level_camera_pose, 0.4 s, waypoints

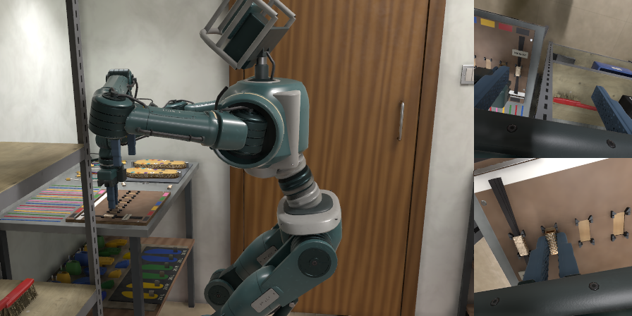R -393 544 1493, 0 100 0, 12 0 99, 13. L -312 351 1345, 0 100 0, -12 0 -99, 110. Base. Camera 582, 0 26 97, 100 0 0
R402636623500600500512500599013 L422588586500600500488500401110 B500500500

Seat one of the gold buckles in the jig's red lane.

R402638623500600500512500599009
